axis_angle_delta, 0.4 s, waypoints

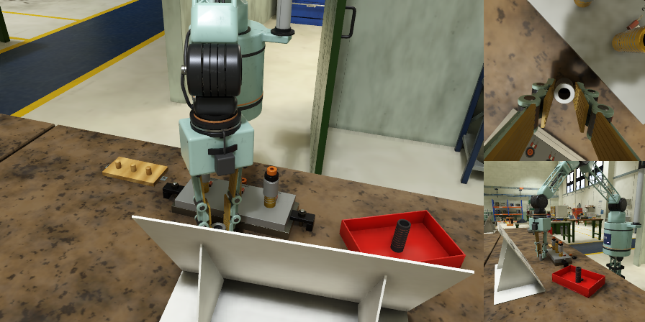R 890 305 44, 0 0 -100, -62 79 0, 32. Camera 1493 550 624, -80 -26 -54, -32 95 1

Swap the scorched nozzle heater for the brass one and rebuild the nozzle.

position: 0.0 0.0 0.9; rotation: 0.27 -0.56 -0.79 0.2; gripper: 0.0
